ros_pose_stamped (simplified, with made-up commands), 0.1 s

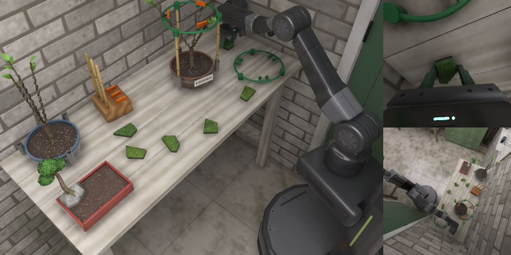R 818 44 21, 22 2 -98, -7 100 0, 53. Base. Camera -382 863 1062, 59 -30 -75, -48 -88 -2
pose: {position: {x: 0.8184, y: 0.0440, z: 0.0208}, orientation: {x: -0.034, y: 0.993, z: 0.005, w: 0.110}}
gripper: {position: 0.0535}
base: {forward: 0.0000, left: 0.0000, turn_left: 0.000}

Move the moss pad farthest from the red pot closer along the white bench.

pose: {position: {x: 0.8186, y: 0.0438, z: 0.0206}, orientation: {x: -0.035, y: 0.993, z: 0.004, w: 0.109}}
gripper: {position: 0.0505}
